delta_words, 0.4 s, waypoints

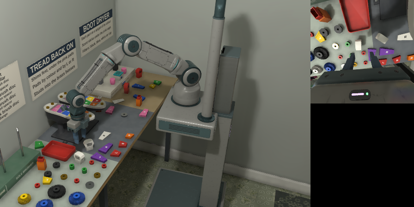R -335 1033 1349, 1 100 0, 45 0 89, 45. Base. Camera 1174, 2 52 85, 100 -3 0

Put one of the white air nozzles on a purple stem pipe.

R left 2 down 60 near 11 cw 1 tipleft 1 B500500500
